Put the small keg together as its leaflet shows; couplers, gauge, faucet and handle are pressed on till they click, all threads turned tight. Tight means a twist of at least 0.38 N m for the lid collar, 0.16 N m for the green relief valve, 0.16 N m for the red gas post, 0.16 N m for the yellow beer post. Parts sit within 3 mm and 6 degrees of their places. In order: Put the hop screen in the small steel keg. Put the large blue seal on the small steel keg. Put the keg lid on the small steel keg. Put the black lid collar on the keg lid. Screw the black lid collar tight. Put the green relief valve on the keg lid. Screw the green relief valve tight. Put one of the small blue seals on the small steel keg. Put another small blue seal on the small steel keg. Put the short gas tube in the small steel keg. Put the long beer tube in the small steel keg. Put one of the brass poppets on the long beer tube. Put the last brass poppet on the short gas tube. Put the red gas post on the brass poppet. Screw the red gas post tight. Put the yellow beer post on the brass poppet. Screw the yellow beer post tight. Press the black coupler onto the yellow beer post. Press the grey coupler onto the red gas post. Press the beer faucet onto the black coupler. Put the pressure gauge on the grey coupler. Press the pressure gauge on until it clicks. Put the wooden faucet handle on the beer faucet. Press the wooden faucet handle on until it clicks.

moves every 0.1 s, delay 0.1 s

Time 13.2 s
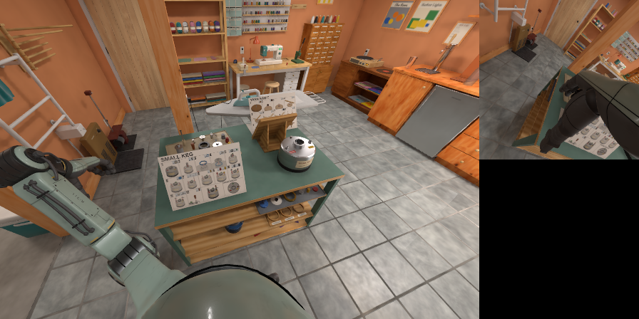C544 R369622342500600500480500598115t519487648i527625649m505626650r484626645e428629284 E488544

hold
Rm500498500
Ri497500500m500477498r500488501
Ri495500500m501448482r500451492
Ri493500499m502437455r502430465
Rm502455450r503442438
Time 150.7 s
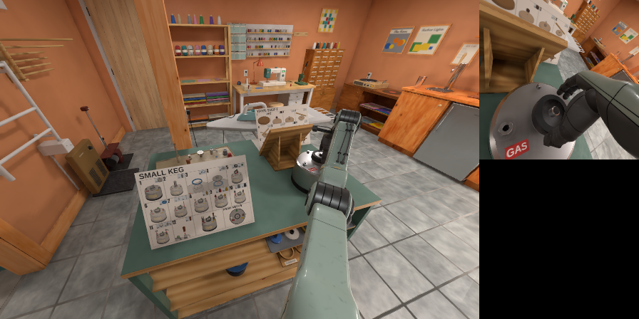C536 R604616424499600500541501591096t517496648i531611650m508611650r487548579e560589323 E557536

R485500490t502506501
R515501479t500502500
R537500479
R533500494
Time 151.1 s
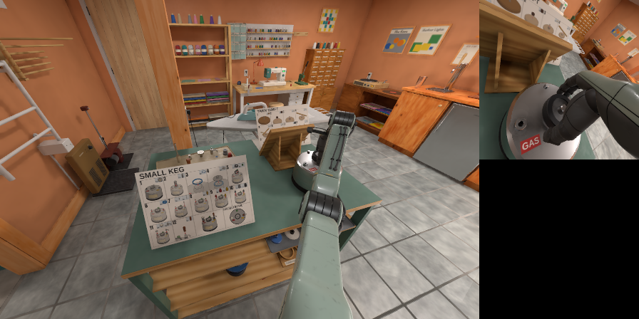C536 R604616419501600500541500591092t520502649i531612650m508613650r487548579e557597322 E557536

R513500512
R482500521
R461500520
R466500507t504504501
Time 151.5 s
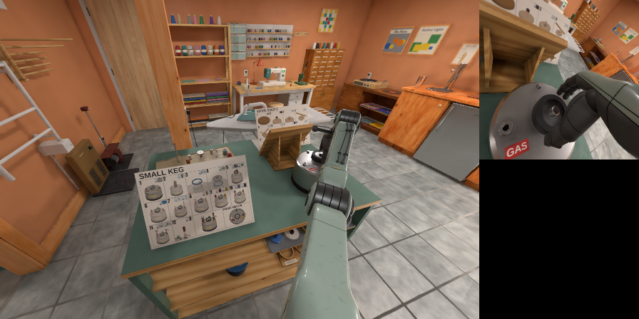C536 R604616424499600500541501591096t516496648i531611650m508611650r487548579e560589323 E557536

R485500490t504505501
R515501479t501502500
R537500479t500501500
R533500494t499499500
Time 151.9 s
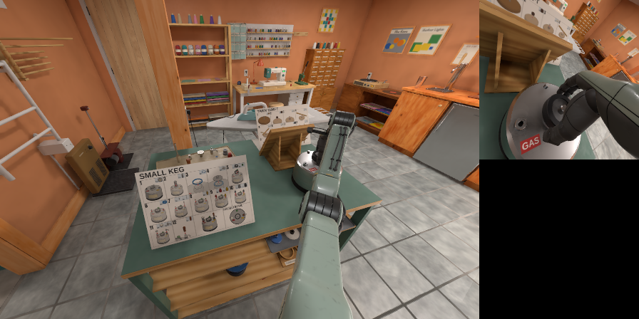C536 R604616419501600500541500591091t520502649i531612650m508612650r487548579e557597322 E557536

R513500512
R482499521
R461499521
R465500507t503504501
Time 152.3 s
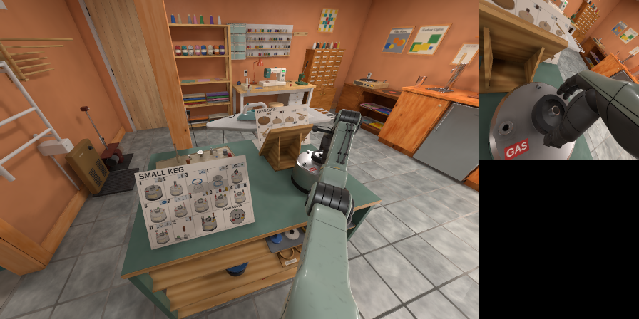C536 R604616424499600499541501591096t516496648i531611650m508611650r487548579e560589323 E557536

R485500489t503506501
R515501479t501502500
R537500480
R533500494
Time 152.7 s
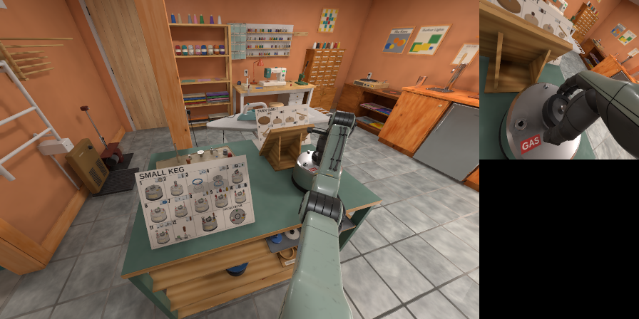C536 R604616419500600500541500591091t520502649i531612650m508612650r487548579e557597322 E557536

R513500511
R482500521
R463500521
R478499506
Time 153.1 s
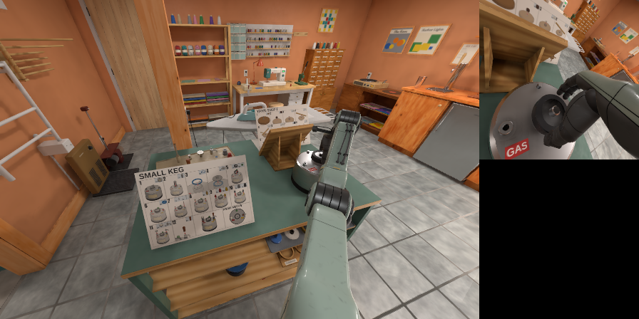C536 R604616424499600499541501591096t517496648i531611650m508611650r487548579e560589323 E557536

R503500490t503506501
R511501488
Rt500501500
R499499500
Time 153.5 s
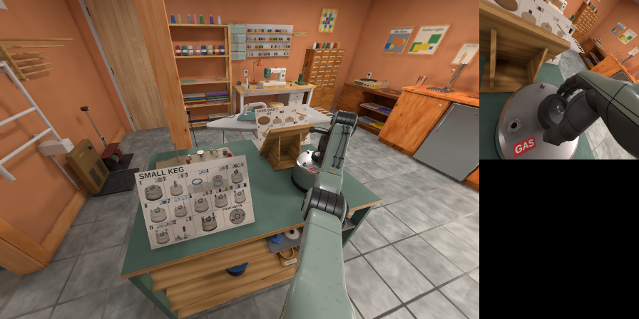C536 R604616422500600500542500591090t520502649i531611650m508611650r487548579e558594323 E557536

Rt500499500
hold
hold
hold
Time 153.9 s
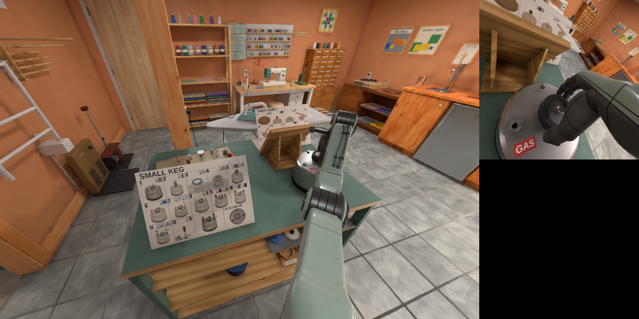C536 R604616422500600500542500591091t520501649i531611650m508611650r487548579e558594323 E557536

hold
R488499500
R482498499
R505499491
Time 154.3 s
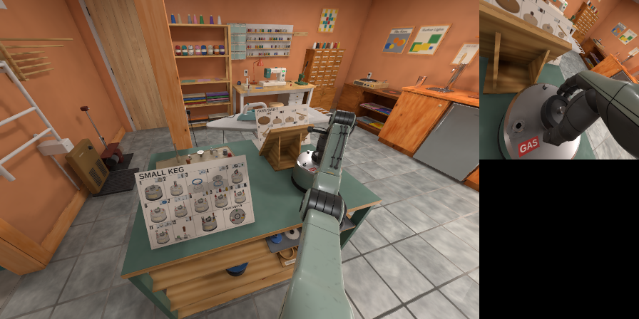C536 R600616422500600500541500591091t520501649i531611650m508611650r487548579e557595323 E557536

R532500484m500499500
R534500494
R516500510
R484499521
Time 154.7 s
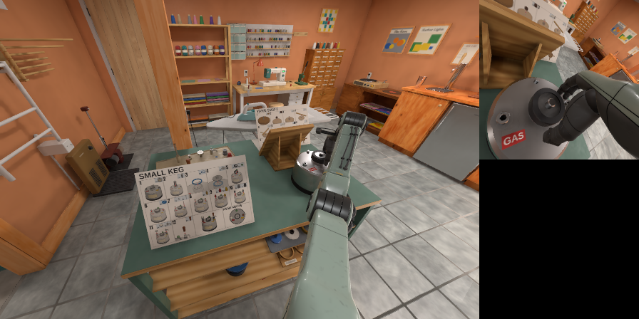C535 R609616419500600500542500591092t520501649i531612650m508611650r487548579e561593322 E557536

R461500521
R466500506
R487500489t502505501
R517500479
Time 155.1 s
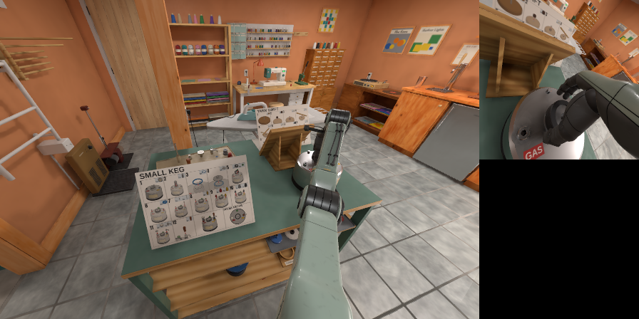C536 R599616423500600500541500591092t520500649i531611650m508611650r487548579e556593324 E557536

R538500479t500501500
R533500494
R514500512
R483499521t500499500
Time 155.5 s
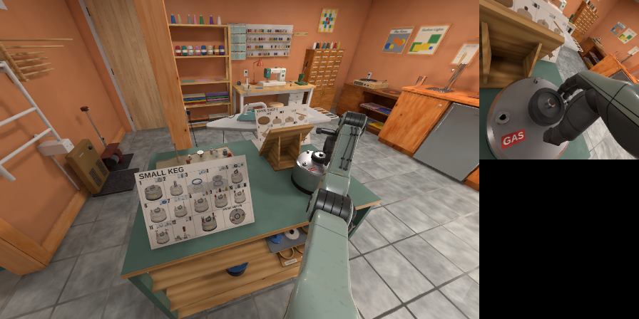C536 R610616419500600500541500591091t520502649i531612650m508611650r487548579e561594321 E557536

R462499520
R466500506t503503501
R486500490t503506501
R516501479t501502500
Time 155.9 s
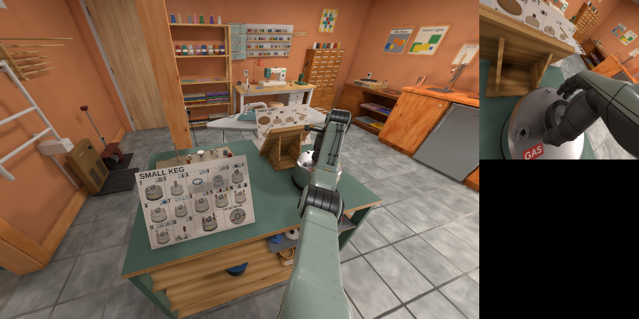C536 R599616423500600500541500591092t519500649i531611650m508611650r487548579e556593324 E557536

R537500479
R533500494
R514500512
R483500521
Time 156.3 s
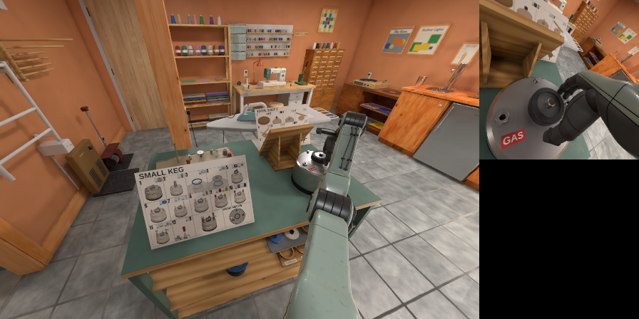C536 R610616419500600500542500591091t520501649i531612650m508611650r487548579e561594321 E557536

R461500520
R466499506
R485499490t503505501
R516501480t500501500
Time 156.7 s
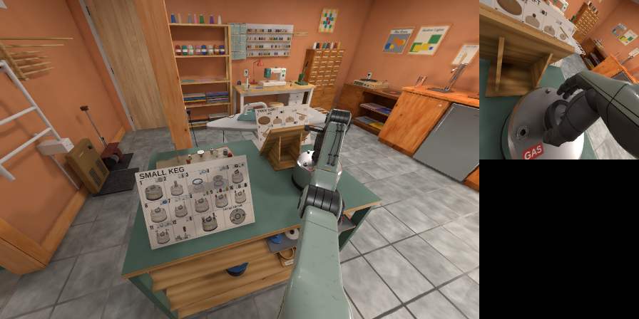C536 R599616423500600500541500591092t520501648i531611650m508611650r487548579e556593324 E557536

R537501480
R533500494
R513500511
R482499521
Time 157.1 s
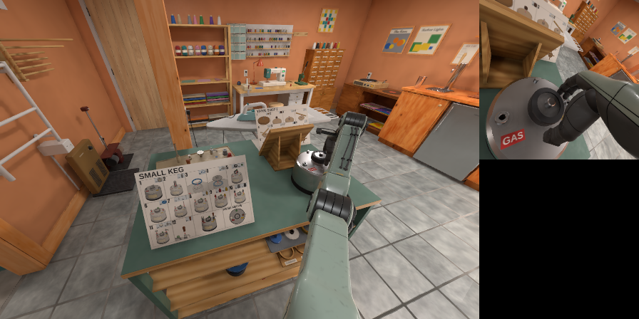C536 R610616419500600500542500591091t519501648i531612650m508611650r487548579e561593321 E557536

R461500521
R466500506
R486500490t503505501
R516501480t501502501
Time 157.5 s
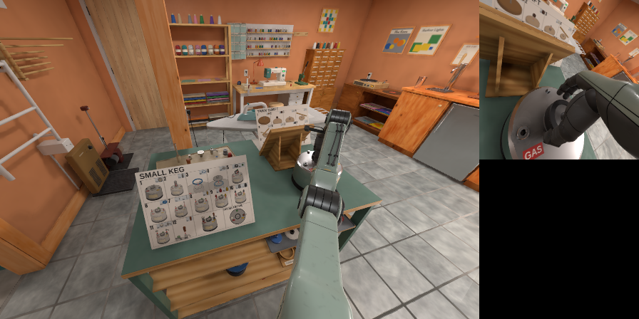C536 R599616423500600500541500591092t519500648i531611650m508611650r487548579e556593324 E557536

R537500480
R532500494
R513500511t500499500
R482500521
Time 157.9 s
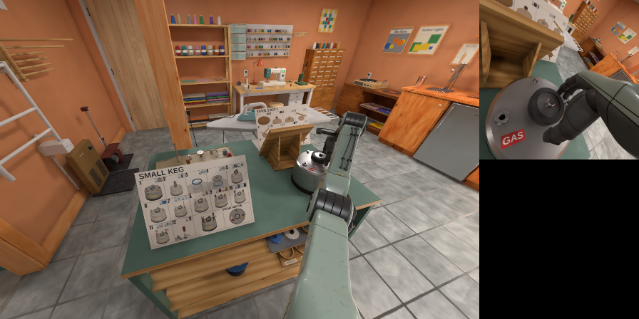C536 R610617419500600500542500591091t520502649i531612650m508611650r487548579e561594321 E557536

R461499521
R466499507t503503500
R485500490t503506500
R515501479t500502500
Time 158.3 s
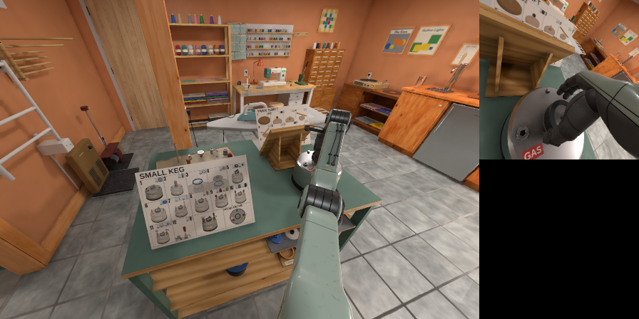C536 R599616423500600500541500591092t520500649i531611650m508611650r487548579e557593324 E557536

R535500479
R519500494
R494500510
R486500513
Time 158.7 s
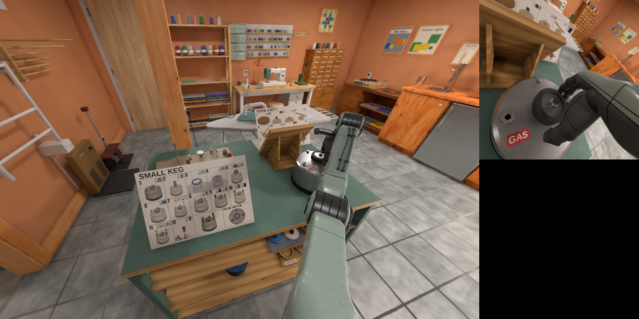C535 R606617419500600500541500591091t519501649i531612650m508611650r487548579e560596321 E557536

hold
hold
R502499499
R502499500
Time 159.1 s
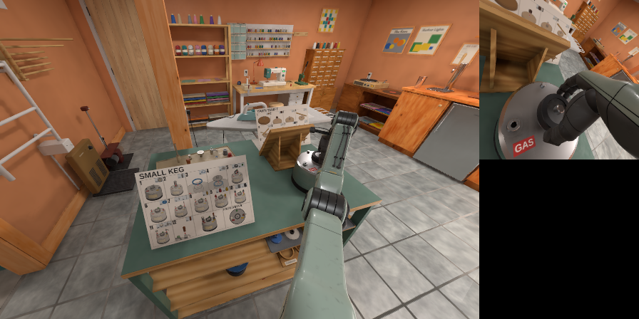C536 R604617421500600500542500591091t519501649i531611650m508611650r487548579e558594323 E557536

R511500501
R518500501
R497499508
R469499515
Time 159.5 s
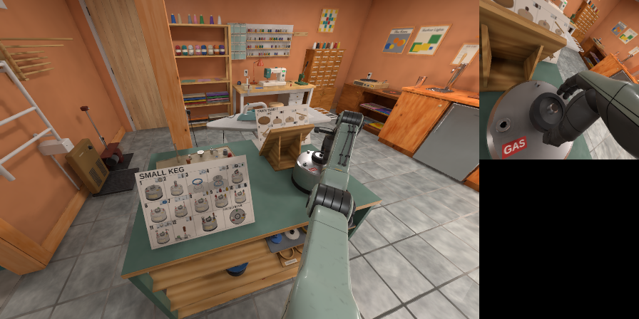C536 R609617422500600500542500591094t519499648i531611650m508611650r487548579e561590322 E557536

R466500506
R483500491t503506501
R516501479t501502500
R539501478
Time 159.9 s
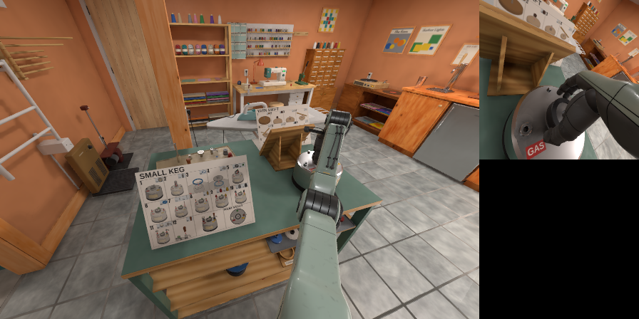C536 R600616421501600500541500591091t519502649i531611650m508612650r487548579e556596323 E557536

R533500494t500499500
R512500512
R481500521
R461500520
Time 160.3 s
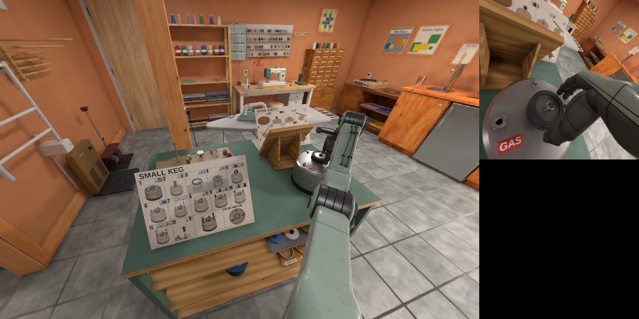C536 R609617421500600500542501591092t519500649i531611650m508611650r487548579e562590322 E557536

R467499506
R486500490t503505501
R515502479t501502500
R536501479
